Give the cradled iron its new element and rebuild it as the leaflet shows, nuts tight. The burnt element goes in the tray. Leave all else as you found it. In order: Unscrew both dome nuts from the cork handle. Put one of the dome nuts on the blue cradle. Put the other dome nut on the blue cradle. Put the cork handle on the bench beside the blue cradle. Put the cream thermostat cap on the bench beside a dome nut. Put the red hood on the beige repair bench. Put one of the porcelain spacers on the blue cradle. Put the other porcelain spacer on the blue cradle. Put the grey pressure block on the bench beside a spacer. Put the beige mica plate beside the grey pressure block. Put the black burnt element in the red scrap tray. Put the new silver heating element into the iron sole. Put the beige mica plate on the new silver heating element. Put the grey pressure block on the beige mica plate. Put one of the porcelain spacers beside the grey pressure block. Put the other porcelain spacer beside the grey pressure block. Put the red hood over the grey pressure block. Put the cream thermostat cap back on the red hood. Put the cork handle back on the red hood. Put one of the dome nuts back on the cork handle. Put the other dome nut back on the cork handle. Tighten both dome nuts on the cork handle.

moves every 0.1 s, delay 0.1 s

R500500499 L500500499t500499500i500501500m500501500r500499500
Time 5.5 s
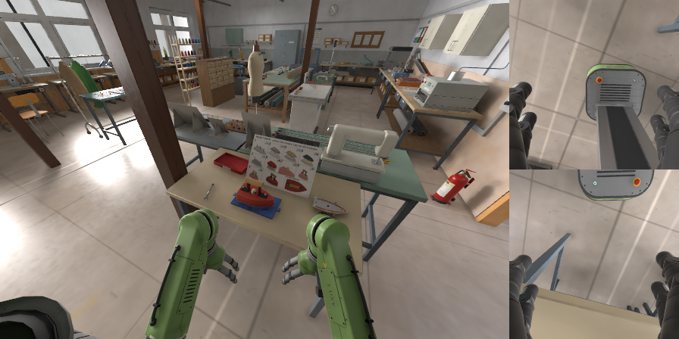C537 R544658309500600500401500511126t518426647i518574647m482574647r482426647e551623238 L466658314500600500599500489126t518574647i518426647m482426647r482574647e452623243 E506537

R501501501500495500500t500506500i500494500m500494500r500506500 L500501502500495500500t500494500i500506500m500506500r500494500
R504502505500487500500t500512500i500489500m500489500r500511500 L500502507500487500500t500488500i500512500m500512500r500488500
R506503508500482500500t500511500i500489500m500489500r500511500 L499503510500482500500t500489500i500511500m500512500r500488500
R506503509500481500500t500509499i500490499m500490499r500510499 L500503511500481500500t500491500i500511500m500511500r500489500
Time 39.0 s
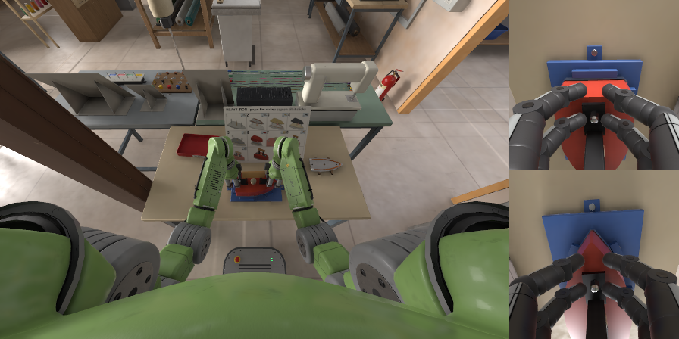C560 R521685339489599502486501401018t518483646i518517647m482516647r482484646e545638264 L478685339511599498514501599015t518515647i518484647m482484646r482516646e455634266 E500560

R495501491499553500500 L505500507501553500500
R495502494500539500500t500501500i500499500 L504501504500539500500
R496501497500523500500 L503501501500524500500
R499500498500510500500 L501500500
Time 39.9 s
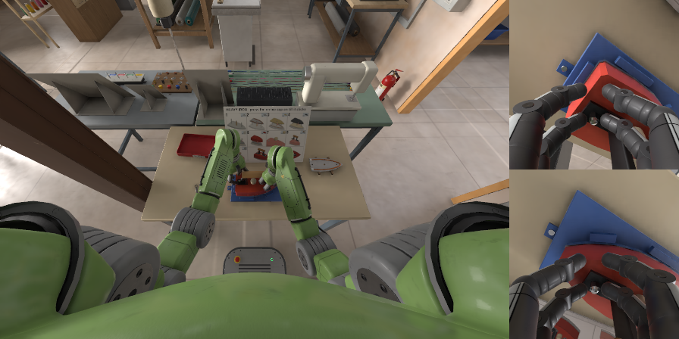C560 R519686336494599510417500445015t518484646i518516647m482515647r482484646e546642258 L480686343506599490583500555015t518515647i518484647m482485646r482515646e458628274 E500560

Rt500505500i500495500m500494500r500505500 L500501499500501500500t500495500i500505500m500505500r500495500
Rt500505500i500494500m500494500r500505500 Lt500495500i500506500m500501500r500494500
Rt500505500i500495500m500499499r500501500 L499501498500500500500t500495500i500506500r500494500
Rt500505500i500494500m500499499r500500499 Lt500495500i500506500r500497500
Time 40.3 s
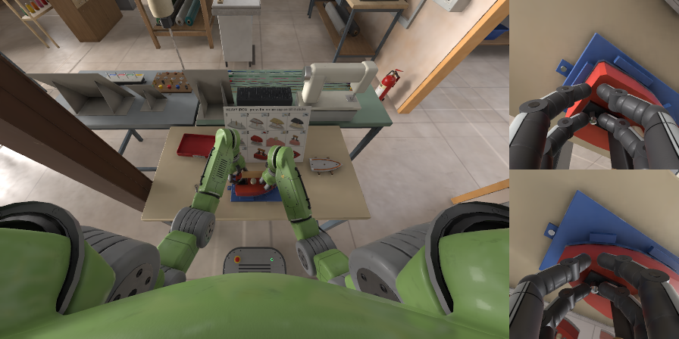C560 R519686336494599510417500445003t518491647i518510647m482512648r482488647e546642259 L480686343506599490584500555003t518509647i518490647m482487647r482512647e458628274 E500560

R501501501500487500500t500502499i500495498m500492497r500507498 L498502497500487500500t500497498i500506497m500508497r500492496
R504501504500463500500t500512493i500481489m500477489r500522490 L495502494500463500500t500487492i500520488m500523489r500478488
R505500506500446500500t500516490i500476485m500471485r500527486 L494501491500446500500t500493495i500512493m500516493r500486493
R505500508500441500500t500509495i500486492m500482492r500517492 L495500489500440501500t500499499i500502498m500505498r500495498
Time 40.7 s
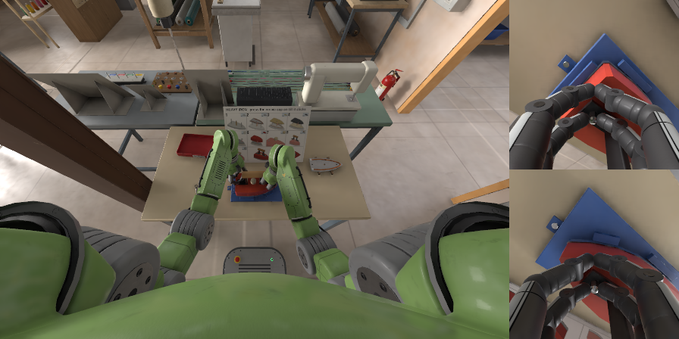C560 R519686337492599508433500426000t518494646i518506646m482511647r482489647e546641260 L479686342509599492568500573000t518506646i518495646m482489646r482510646e457630272 E500560

R503500509500439500500t500500499i500498499m500493498r500506498 L497500489500439501500t500500499i500501499
R500499510501439500500t500499499i500499499m500494498r500505498 L500501489500440500500
R498500509501440500500i500499499m500493498 L502501489500440500500
R496500509501440500500t500501500r500506498 L504500489499439500500t500499500
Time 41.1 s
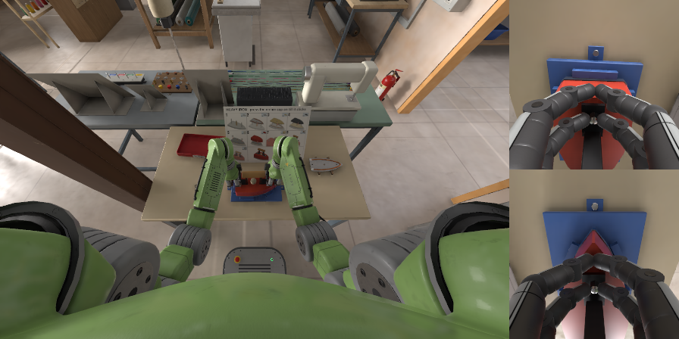C560 R520686340488599498515500401000t518493645i518506646m482511647r482489647e545637268 L478686339511599502486500599000t518507645i518494646m482488646r482511647e455636263 E500560

R496500507501447500500 L505500491499447500500
R496500505501460499500 L505500494500460500500t500498500
R497500503501475499500t500501499i500499499m500494497r500505498 L503500497500475500500r500495498
Rt500497500i500503500m500498498r500501499 L501500498t500502500i500497500m500501499r500498499
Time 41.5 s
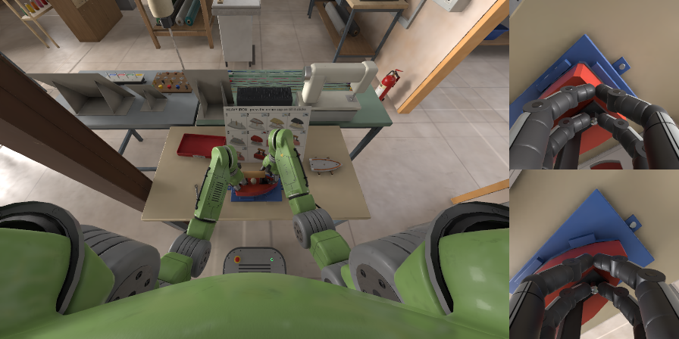C560 R519686343493599491579500438000t518493646i518506645m482511647r482489647e542631275 L480686335507599509421500562000t518507646i518494646m482489646r482511647e455640257 E500560

R500499500t500493501i500508501m500503499r500497500 Lt500507501i500493501m500497500r500503500
Rt500492501i500509501m500504500r500496500 L500499499t500508501i500492501m500496500r500504500
R502498497500514500500t500495501m500504500r500496500 L499499501500514500500r500504501
R504498494500538500500 L496498504500538500500i500496500m500497500r500503500
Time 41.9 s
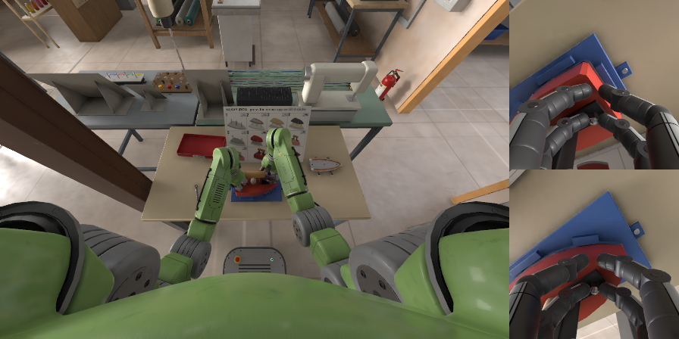C560 R519686344494599490584500446010t518486646i518512646m482514646r482487647e542631275 L480686335506599509416500554009t518513647i518488646m482486646r482513646e454640257 E500560

R506499491500554500500m500501500r500499500 L494498506500554500500m500499500r500502500
R505499490500559500500 L496498508500559500500
R503500489500560500500 L498499509500560500500
R500500489500560500500 L499499509500560500500
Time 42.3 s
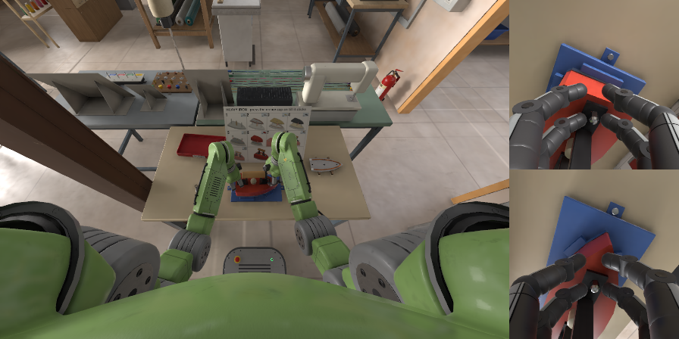C560 R520685341489599497530500405015t518484647i518516646m482516646r482484647e544636269 L478685338511599503470500595015t518515647i518484646m482484646r482516646e455637261 E500560

R498500489500561500500 L502499509500561500500
R496499490500561500500 L504499508501561500500
R495501492500553500500 L505500506501553499500
R495502494499539500500 L504501504500540500500
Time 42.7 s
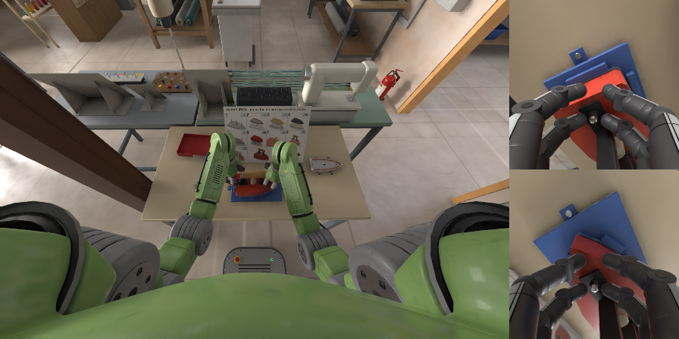C560 R520685337491599507444501417015t518484647i518516646m482516646r482484647e546641260 L479685341509599493555501583015t518515647i518484646m482484646r482516646e457631270 E500560

R497502497499524500500 L502501502500524500500
R499500499500510500500 L501500500501510500500
hold
L500500499500500500500
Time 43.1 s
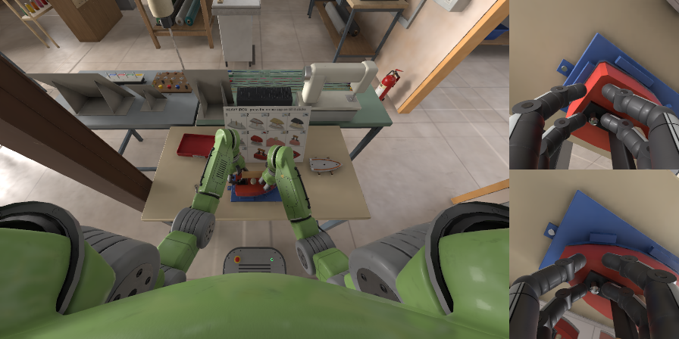C560 R519686336494599509417500445015t518484647i518516646m482516646r482484647e545642259 L480686343506599490583500555015t518515647i518484646m482484646r482516646e458629274 E500560

Lr500500501
hold
Rt500505500i500496500m500495500r500505500 Lt500494499i500505500m500504500r500496500
Lt500494500r500495500
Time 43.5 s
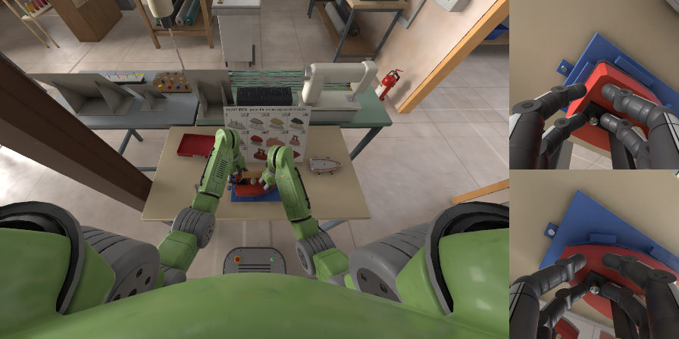C560 R519686336494599509417500444015t518485647i518516646m482516646r482484647e546642259 L480686343506599490583500555015t518515647i518484646m482484646r482515647e458629274 E500560

R500500499t500506500i500496500r500505500 Lt500495500m500504500r500495500
R500500499500501500500t500506500i500495500m500494500r500502500 Lt500496500i500505500m500504500r500495500
Rt500505500r500500499 Lt500495500i500505500m500499500r500495500
Rt500505500i500495500m500499500 Lt500495500i500505500m500499500r500499500
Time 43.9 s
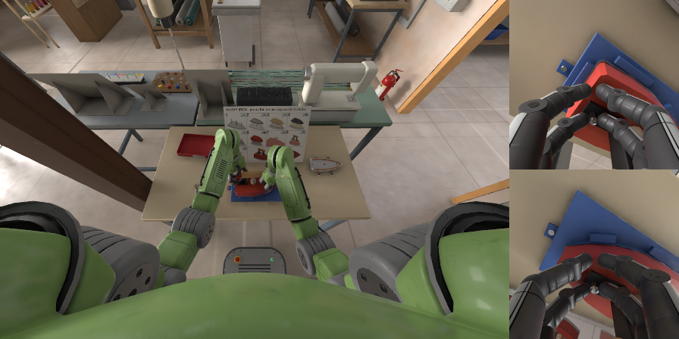C560 R519686336494599510416500445002t518493647i518511646m482512647r482488647e546642259 L480686343506599490583500555002t518508647i518490647m482487647r482512647e458629274 E500560

Ri500495500m500500499 Li500505500
Ri500495500 Lt500493496i500511494m500514495r500487494
R502500501500487500500t500508495i500489494m500486494r500512495e500501501 L498501497500487500500t500490494i500517491m500519492r500481491e498498495
R504500504500463500500t500504498i500496497m500492498r500505499 L496500494500463500500t500497498i500506497m500508498r500492497
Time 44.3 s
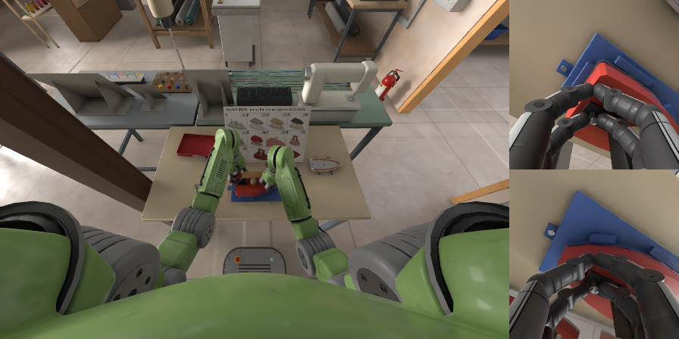C560 R519686336494599509418500443000t518495648i518508647m482512647r482487646e545642259 L480686343506599490582500557000t518505646i518494646m482488646r482510646e458629274 E500560

R505500506500446500500t500504498r500504499 L494500491500446500500t500499499i500503499m500505499r500495499
R505499508500441500500i500496498 L495500489500441500500i500502499
R503500509500440500500 L498500489500440500500m500505498r500494498
R501500510501440500500 L500501489500440501500
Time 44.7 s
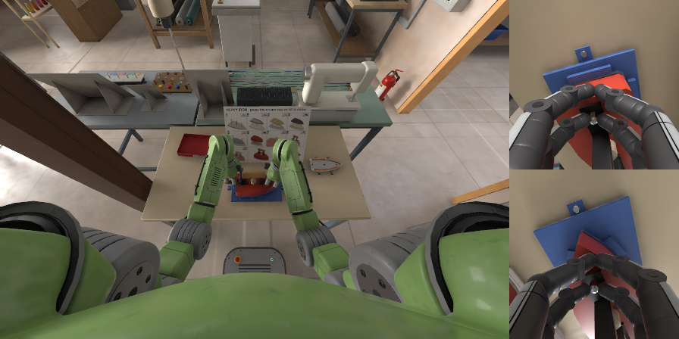C560 R520686339489599502481500402000t518496647i518508646m482511647r482488646e546640263 L478686340512599498519500598000t518506646i518493646m482489647r482511647e456632267 E500560

R499500509501439500500 L502501489499440501500t500498499
R497500509501440500500t500503499 L505500490499440500500
R496500508501447500500i500496499 L506500492500447500500
R496499505501460500500 L505500494500460500500
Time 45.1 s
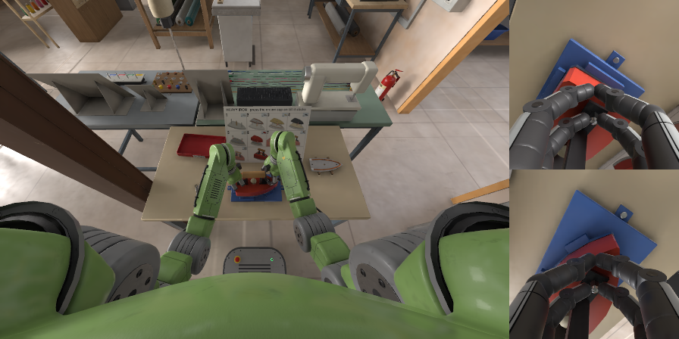C560 R519686343491599492564500423000t518496647i518508646m482511647r482489646e544635272 L479686336509599507436500577000t518506646i518493646m482488647r482511647e454638259 E500560

R497499503501475500500t500501498i500497498m500494498r500503499 L503500497500475500500t500499499i500502499m500504498r500495498
Rt500496499i500501499m500498499r500500499 L502500499t500503500i500497500m500501499r500499499
Rt500490500i500506500m500503499r500497500 Lt500508501i500493501m500498500r500503500
Rt500490501i500508501m500504500r500496501 L500499499t500508501i500492501m500497500r500505500
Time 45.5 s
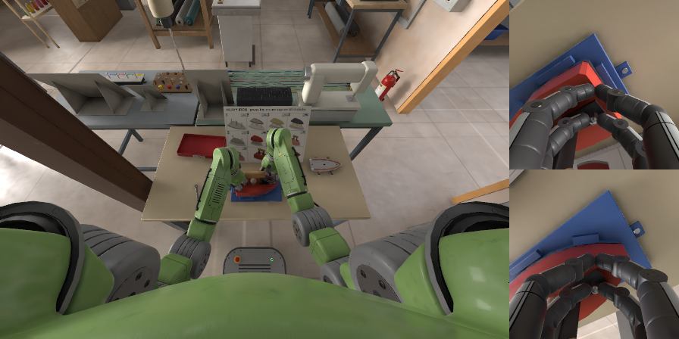C560 R519686344494599490584500446000t518493646i518509646m482512647r482488646e542632276 L480686335506599510416500554000t518508646i518492646m482488646r482511647e454639257 E500560

R502498498500514500500m500504500r500496501 L498499501500514500500i500494500m500496500
R505498494500538500500i500503500m500502500 L496498504500537500500
R506499491500554500500 L495498506500554500500r500501500
R505499489500559500500 L496499507500560500500m500500501
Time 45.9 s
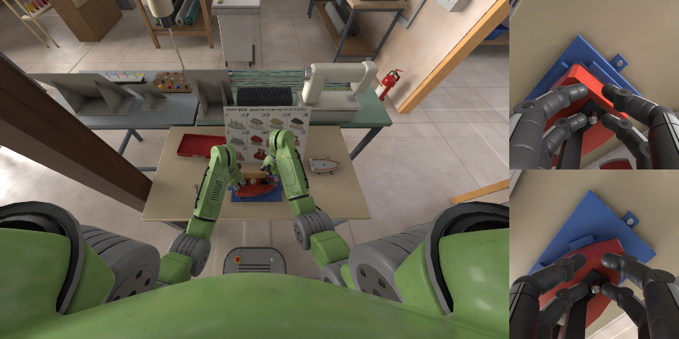C560 R520685342491599493559500420015t518484647i518516647m482516647r482484647e543634273 L479686336509599507440500580014t518515647i518485646m482484646r482516647e455638258 E500560

R503499489500560500500 L497499509500561500500m500501500
R500500489500560500500 L499499510500560500500m500501500
R498500490499561500500 L502499509500560500500
R496500490499560500500 L504499508500560500500
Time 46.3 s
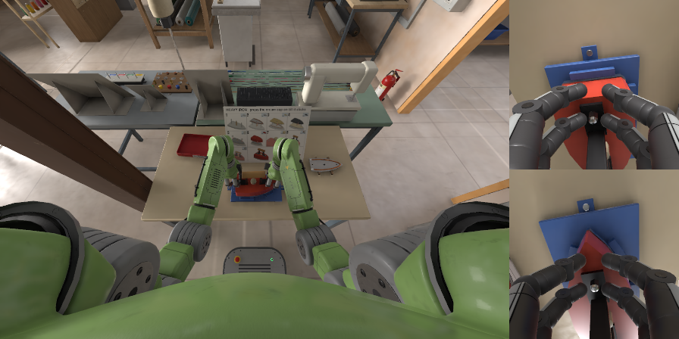C560 R520685338489599504475501403015t518484647i518516646m482516647r482484647e545640264 L478686340511599496525501597014t518515647i518485646m482484647r482516647e455634266 E500560

R495501492499553500500 L505500507501553500500
R495502494500540500500 L505501504501540499500
R497501496500524500500 L503501501501524500500
R498500497500510500500 L501500499500510500500
